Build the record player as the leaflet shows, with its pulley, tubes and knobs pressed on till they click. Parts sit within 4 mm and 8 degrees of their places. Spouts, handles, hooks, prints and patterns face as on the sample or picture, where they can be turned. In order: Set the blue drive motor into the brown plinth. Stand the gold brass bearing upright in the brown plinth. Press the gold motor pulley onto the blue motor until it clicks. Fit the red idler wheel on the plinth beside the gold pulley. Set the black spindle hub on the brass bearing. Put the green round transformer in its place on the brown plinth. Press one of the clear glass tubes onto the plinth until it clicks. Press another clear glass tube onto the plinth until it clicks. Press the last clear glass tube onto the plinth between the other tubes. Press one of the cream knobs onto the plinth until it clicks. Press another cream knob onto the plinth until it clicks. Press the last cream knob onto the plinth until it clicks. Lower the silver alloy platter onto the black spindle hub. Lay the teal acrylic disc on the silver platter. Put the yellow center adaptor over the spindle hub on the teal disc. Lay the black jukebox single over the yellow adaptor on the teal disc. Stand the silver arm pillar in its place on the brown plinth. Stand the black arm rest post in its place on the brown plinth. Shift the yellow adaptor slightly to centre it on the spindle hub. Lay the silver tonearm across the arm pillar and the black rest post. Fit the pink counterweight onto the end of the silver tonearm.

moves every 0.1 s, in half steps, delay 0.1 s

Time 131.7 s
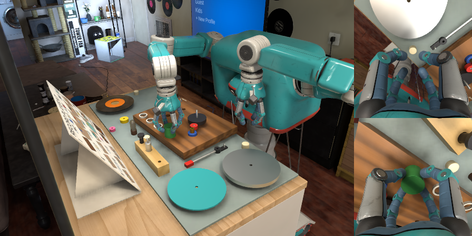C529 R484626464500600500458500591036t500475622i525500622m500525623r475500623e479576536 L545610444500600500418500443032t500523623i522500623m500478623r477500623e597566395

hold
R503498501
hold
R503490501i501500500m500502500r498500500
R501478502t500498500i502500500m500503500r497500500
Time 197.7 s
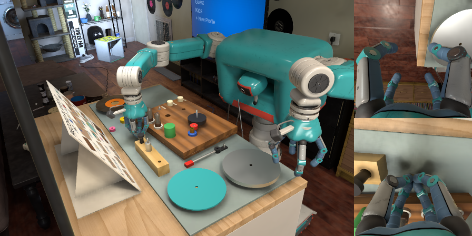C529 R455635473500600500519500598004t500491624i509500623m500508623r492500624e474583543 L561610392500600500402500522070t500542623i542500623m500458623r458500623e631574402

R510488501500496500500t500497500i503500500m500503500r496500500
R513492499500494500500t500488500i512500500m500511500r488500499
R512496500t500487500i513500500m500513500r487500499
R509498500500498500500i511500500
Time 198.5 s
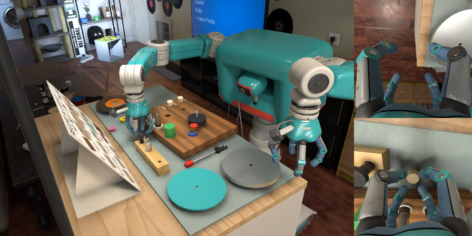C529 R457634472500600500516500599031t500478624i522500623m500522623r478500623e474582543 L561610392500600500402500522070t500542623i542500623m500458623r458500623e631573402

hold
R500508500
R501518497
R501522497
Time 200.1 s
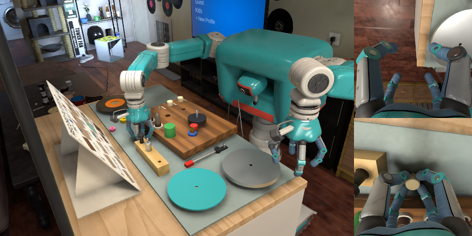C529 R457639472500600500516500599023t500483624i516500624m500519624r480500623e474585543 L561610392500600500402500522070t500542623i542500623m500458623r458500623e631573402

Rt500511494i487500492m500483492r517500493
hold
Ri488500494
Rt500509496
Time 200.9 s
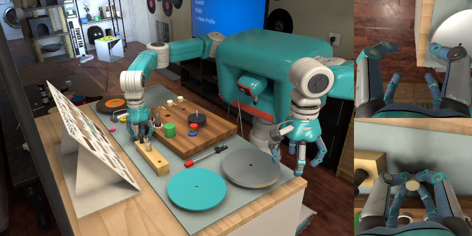C529 R457639472500600500516500599020t500485623i515500622m500518624r482500623e474585543 L561610392500600500402500522070t500542623i542500623m500458623r458500623e631573402

R503432501 L498496501
R503408505m499484492 L499502503500502500500
R508398523m499484492
R518406545500498500500m499484492 L501500502
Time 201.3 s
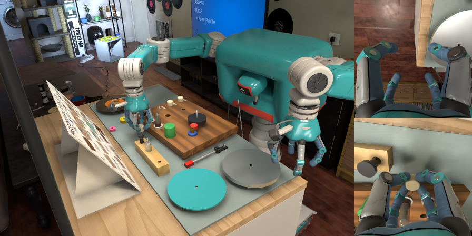C529 R457623473500600500516500599020t500485623i515500622m500518624r482500623e475575544 L560610392500600500403500523070t500542623i542500623m500458623r458500623e630574402

R527432572m499484492
R535460590m498484492
R538486603501500502500t500510495i488501494m498483491r517501492
R540500604t500511495i486501493m498481490r519501491
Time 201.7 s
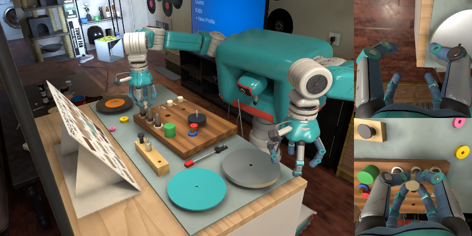C529 R463610489500600500515500599020t500485623i515500622m500518623r482500623e466570564 L560610392500600500403500523070t500542623i542500623m500458623r458500623e630574402

R539516602t500513493i484501491m498479488r520501489
R537530594i483501491m498478488r521501489
R528548569i483501491m498478488r521501489
R516556541i484501491m498479488r521501489
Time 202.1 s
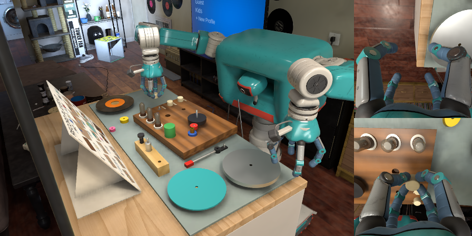C529 R470614508499600500515500599019t500485623i515500622m500517623r482500623e463571580 L560610392500600500403500523070t500542623i542500623m500458623r458500623e630574402

R508548518i484501491m498479488r521501489
R503530505i484501491m498479488r521501489
R502512499i484501491m498478488r521501489
R500502500i484501491m498478488r521501489
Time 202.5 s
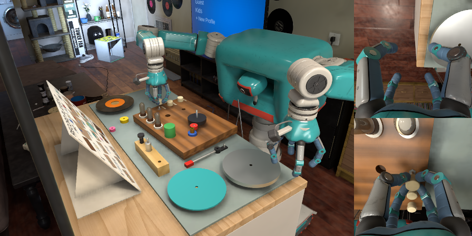C529 R473625513500600500515500599019t500485623i514500622m500517623r482500623e461576585 L560610392500600500403500523070t500542623i542500623m500458623r458500623e630574402

Ri484501491m497478488r521501489
Ri484501491m497478488r521501489
Ri484501491m497478488r521501489
R502500499i484501492m497478488r521501489
R501504497i484501492m497478488r521501489
R500506500t499512494i484501492m497478488r521501489
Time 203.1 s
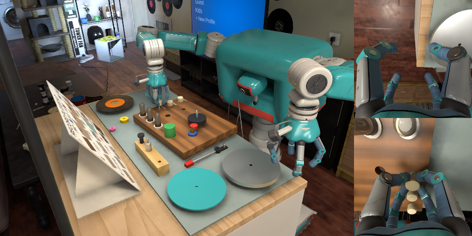C529 R472625513500600500515500599019t500485623i515500622m500517623r482500623e461576585 L560610392500600500403500523070t500542623i542500623m500458623r458500623e630574402

R501506502t499512494i484501492m497478488r521501489
R501506502t499512494i484501492m497478488r521501489
R501506502i484501492m497478488r521501489
R503506501i484501492m497478488r521501489
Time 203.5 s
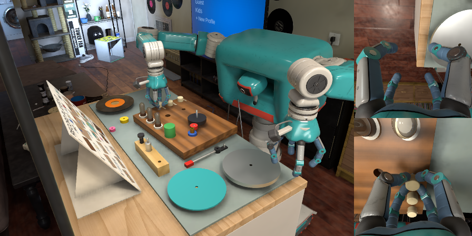C529 R472627513500600500515500599019t500485623i515500622m500517623r482500623e461577585 L560610392500600500403500523070t500542623i542500623m500458623r458500623e630574402

R502504499t499512494i484501492m497478488r521501489
R500506500t499512494i484501492m497478488r521501489
R501506502t499512494i485502492m497478488r521501489
Rt499512494i485502492m496478488r521501489
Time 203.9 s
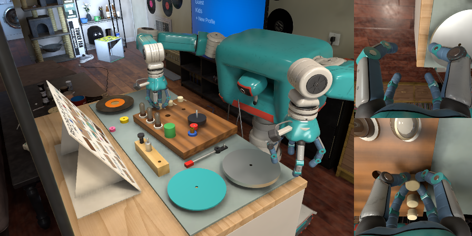C529 R472629513500600500515500599019t500485623i515500623m500517623r482500623e461578585 L560610392500600500403500523070t500542623i542500623m500458623r458500623e630574402

Rt499512494i485502492m496478488r521502489
Rt499512494i485502492m496478488r521502489
Rt499512494i485502492m496478488r521502489
R501500502t499515492i480502489m496474484r526502485
R501504502t499524484i469501477m497464472r536501473
R501508502t499526481i466501472m497461466r539501468
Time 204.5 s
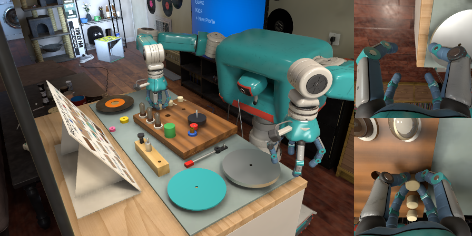C529 R472629513500600500515500599018t500486623i514500622m500517623r482500623e461578585 L560610392500600500403500523070t500542623i542500623m500458623r458500623e630574402

R501510502t499526482i467501473m497461467r539501468
R503512501t499525483i468501474m497461468r539501468
R503516501t499524483i468502475m497461468r538501470
R501520502t499524483i468502475m497461468r538501470e498504501
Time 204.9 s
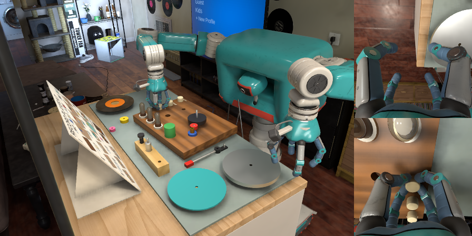C529 R472630513500600500515500599017t500487622i513500621m500517623r482500622e461579585 L560610392500600500403500523070t500542623i542500623m500458623r458500623e630574402

R501524502t500525482i467500472m500461469
R504526502
R504530502 L500498500
R504534502
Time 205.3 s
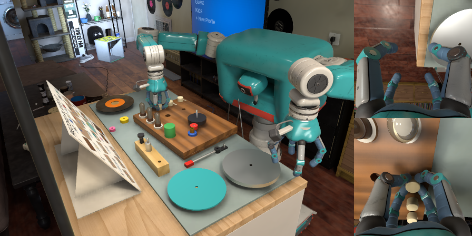C529 R472630513500600499515501599017t500487621i513500621m500517622r482500622e461578585 L561610392500600500403500523070t500542623i542500623m500458623r458500623e630574402

R504538502
R501498502502500499500
hold
hold
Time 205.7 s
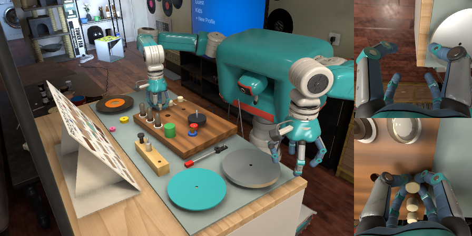C529 R472630513501600501515499599016t500488621i512500621m500518623r482500622e461578585 L560611392500600500403500523070t500542623i542500623m500458623r458500623e630574402

hold
L501498502
hold
R504498502
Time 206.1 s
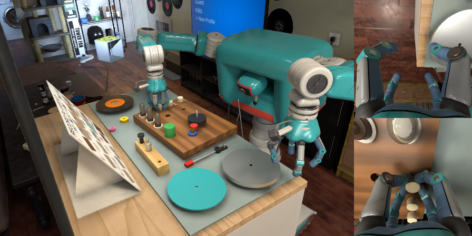C529 R472630513500600500515500599016t500488621i512500621m500517623r482500622e461578585 L560610392500600500403500523070t500542623i542500623m500458623r458500623e630574402

R504494502
hold
R504494502
hold
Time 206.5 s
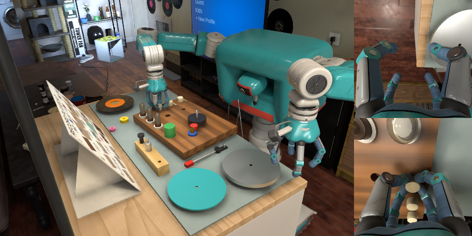C529 R472630513500600500515500599016t500488621i512500621m500517623r482500622e461578585 L560610392500600500403500523070t500542623i542500623m500458623r458500623e630574402

hold
R503496501500500500500
hold
hold
